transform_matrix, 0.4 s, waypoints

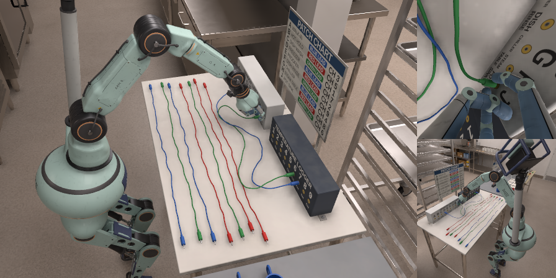R 609 53 55, 45 3 -89, 89 6 45, 29, tips 0 29 101, 17 9 147, -17 9 147. Base. Camera 131 -1050 1037, 18 71 -68, 97 -24 0
matrix: -0.066 0.890 0.451 0.609 0.998 0.059 0.031 0.053 0.001 0.452 -0.892 0.055; gripper: 0.029; thumb: 0.000 0.029 0.101; index: 0.017 0.009 0.147; middle: -0.017 0.009 0.147
base: 0.000 0.000 0.000

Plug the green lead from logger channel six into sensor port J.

matrix: -0.006 0.903 0.430 0.592 1.000 0.004 0.004 0.053 0.002 0.430 -0.903 0.053; gripper: 0.028; thumb: 0.000 0.028 0.103; index: 0.016 0.009 0.146; middle: -0.017 0.009 0.146
